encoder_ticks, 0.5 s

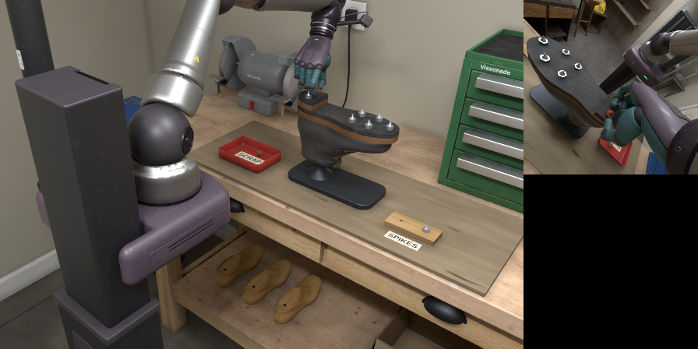R joints -24 56 -43 55 18 113 151, 561 5 238, -1 -1 -100, -96 -28 1, 14, tips 17 26 106, 18 67 108, 6 43 74, -10 40 66, -21 39 59. Torso joints 774. Base. Camera -453 -669 727, 66 55 -51, 65 -76 1
1777,2686,1553,2672,2248,3337,3765,14,17,26,106,18,67,108,6,43,74,-10,40,66,-21,39,59,774,0,0,2048

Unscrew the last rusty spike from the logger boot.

1778,2688,1555,2668,2253,3339,3769,6,17,32,106,17,62,108,6,43,75,-10,40,66,-21,39,59,774,0,0,2048
